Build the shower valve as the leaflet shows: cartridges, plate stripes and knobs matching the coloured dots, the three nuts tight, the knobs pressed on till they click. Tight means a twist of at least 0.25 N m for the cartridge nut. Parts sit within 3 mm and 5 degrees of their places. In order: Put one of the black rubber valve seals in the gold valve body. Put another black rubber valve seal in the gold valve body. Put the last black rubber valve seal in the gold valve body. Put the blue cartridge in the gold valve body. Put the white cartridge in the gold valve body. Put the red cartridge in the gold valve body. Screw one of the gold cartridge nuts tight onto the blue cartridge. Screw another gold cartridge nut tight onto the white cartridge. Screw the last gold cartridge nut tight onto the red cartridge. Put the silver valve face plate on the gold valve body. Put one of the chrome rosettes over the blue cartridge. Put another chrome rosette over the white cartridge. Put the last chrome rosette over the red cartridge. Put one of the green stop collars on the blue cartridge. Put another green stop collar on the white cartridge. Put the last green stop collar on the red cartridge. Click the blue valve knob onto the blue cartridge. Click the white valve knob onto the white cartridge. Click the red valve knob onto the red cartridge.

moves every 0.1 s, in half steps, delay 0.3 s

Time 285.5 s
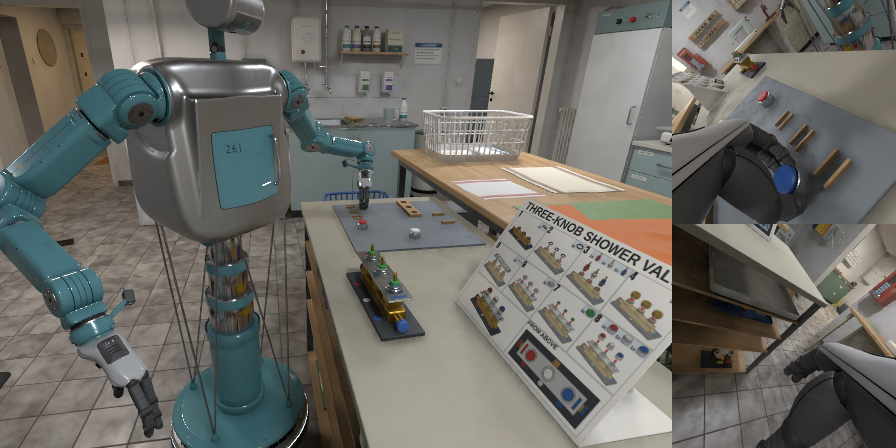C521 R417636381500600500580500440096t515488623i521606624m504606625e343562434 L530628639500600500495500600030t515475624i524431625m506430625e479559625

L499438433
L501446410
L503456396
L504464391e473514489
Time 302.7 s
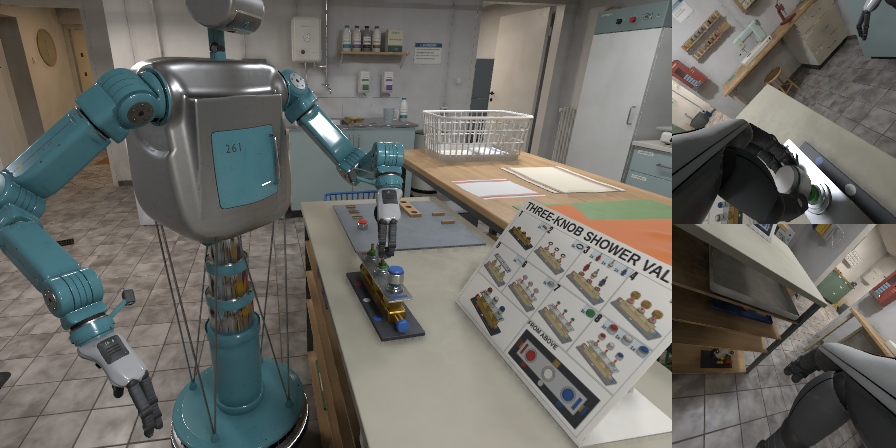C521 R417636381500600500580500440096t515488623i521606624m504606625e343562434 L531598464500600500494500600030t516476624i525432626m507431625e517571554

L500512500
L500512500
L500512500
L500512500
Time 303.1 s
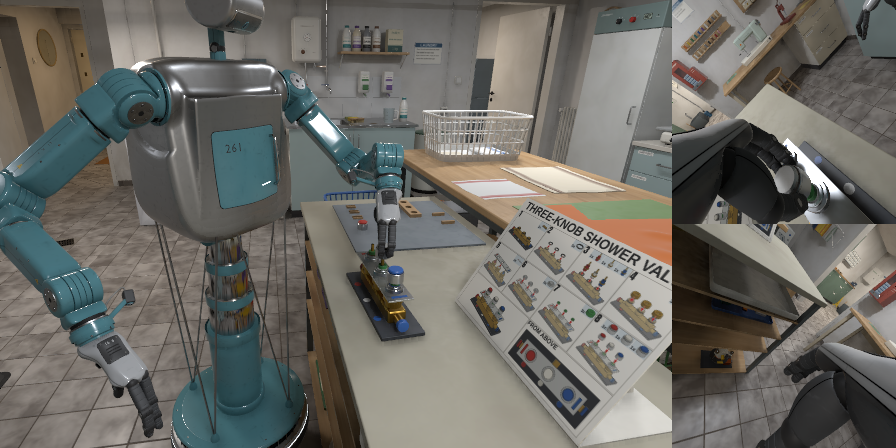C521 R417636381500600500580500440096t515488623i521606624m504606625e343562434 L531598464500600500494500600030t516476624i525432626m507431625e517571555

L500512500
L500510500
L500510500
L500512500
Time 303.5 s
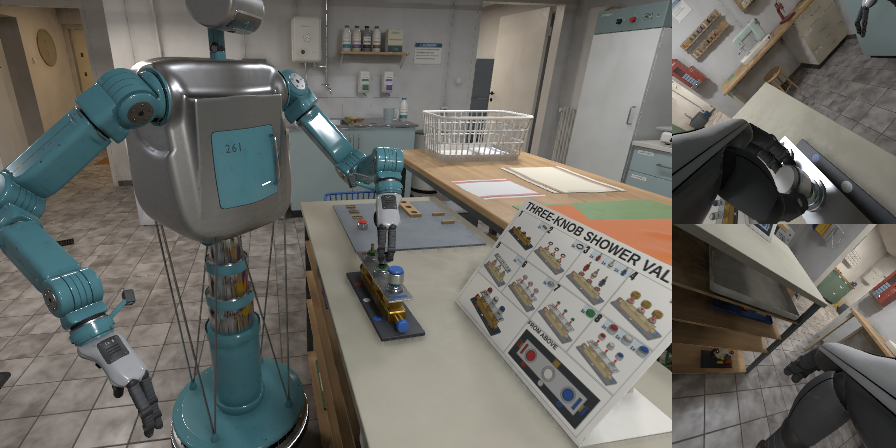C521 R417636381500600500580500440096t515488623i521606624m504606625e343562434 L531601464500600500494500600030t516476624i525432626m507431625e516572555

L500510500
hold
hold
Lt502476493i498513496m499511496
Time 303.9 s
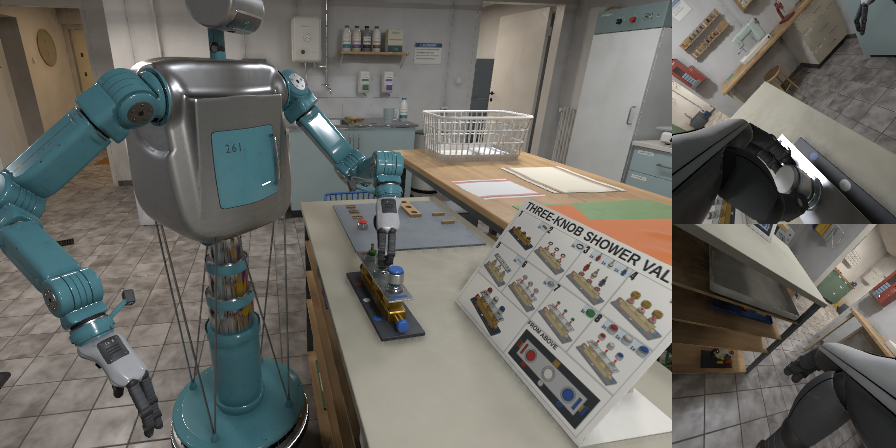C521 R417636381500600500580500440096t515488623i521606624m504606625e343562434 L531604464500600500494500600030t516476624i525432626m507431625e515573556

Lt503464486i497519493m499517493
Lt504462485i497520493m499517493
L500510500t504461484i497521493m500518493
L500516500
L500520502
L498524502
L498528502
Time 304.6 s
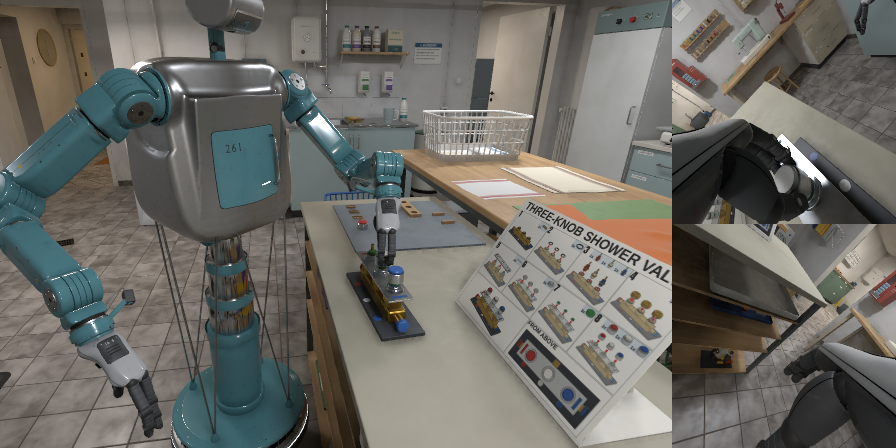C521 R417636381500600500580500440096t515488623i521606624m504606625e343562434 L531604464500600500494500600028t516476624i525433625m506432624e515573556

L498532502
L500536502
L502502500502500500500
hold
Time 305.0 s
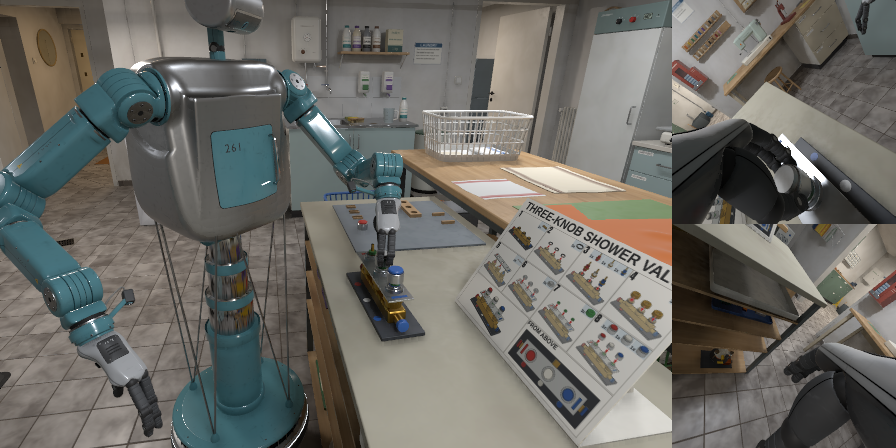C521 R417636381500600500580500440096t515488623i521606624m504606625e343562434 L531604464501600499494501600028t516476624i526433625m507432624e515573556

hold
L500502502t503459483i496518493
hold
hold
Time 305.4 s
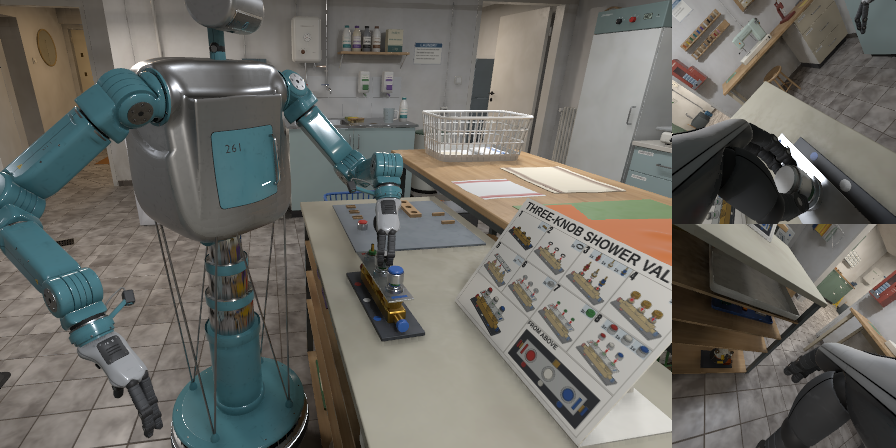C521 R417636381500600500580500440096t515488623i521606624m504606625e343562434 L531604464501600500494500600029t516477624i525434625m507433624e515573556

L500500502
L500496502
Lt503463485i496518494m499516493
Lt503462485
Lt503460484i496519494m499517493
